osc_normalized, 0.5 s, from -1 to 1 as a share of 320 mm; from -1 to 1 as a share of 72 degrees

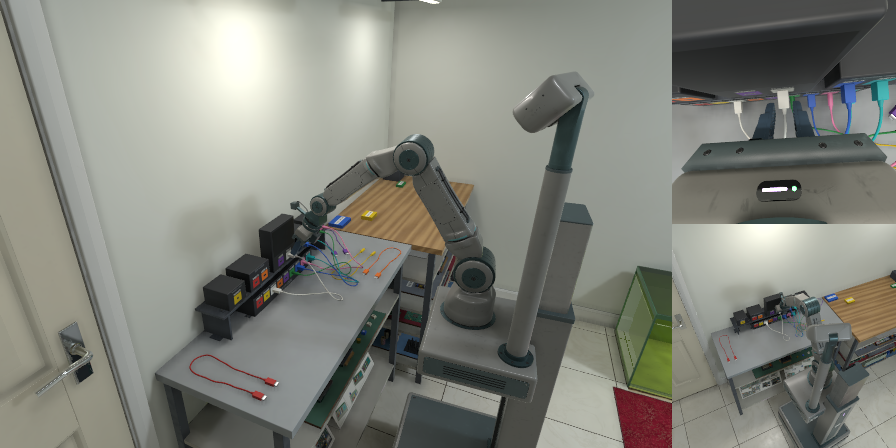R 663 -36 152, 49 -3 -87, -7 -100 -1, 24. Base. Camera 65 1116 848, 33 -85 -42, -93 -36 0

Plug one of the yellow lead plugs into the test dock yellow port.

[-0.239, -0.175, 0.034, -0.006, 0.000, -0.300, 0.57, 0.000, 0.000, 0.000]
